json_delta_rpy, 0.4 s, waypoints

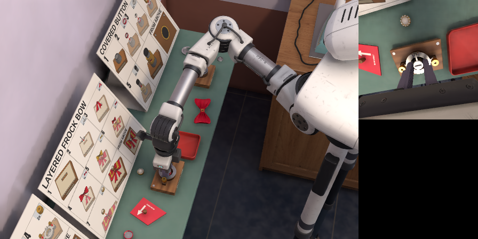R 554 299 52, 0 -1 -100, 34 -94 1, 22. Base. Camera -22 979 1550, 36 -46 -81, -81 -59 -2

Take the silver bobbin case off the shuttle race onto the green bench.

{"arm": {"position": {"x": 0.0, "y": 0.0, "z": 7.0}, "grip": 0.00}, "base": {"forward": -0.1, "left": 0.0, "turn_left": 0.0}}
